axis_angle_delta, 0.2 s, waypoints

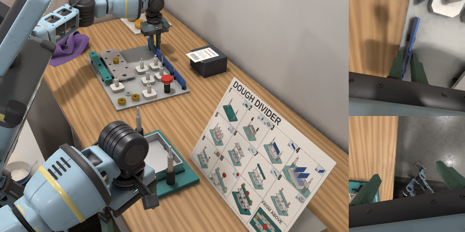R 468 -363 1058, 0 0 -100, -64 -77 0, 110. L 452 729 868, 0 0 -100, -90 -43 0, 16. Base. Camera 577 -953 1789, -2 79 -61, 100 2 -1

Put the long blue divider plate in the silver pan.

right position: 0.0 0.1 0.0; rotation: 0.36 -0.17 0.92 0.7
left position: 0.0 0.0 -0.5; rotation: 0.48 -0.87 -0.09 0.1
base: -0.1 0.0 0.0
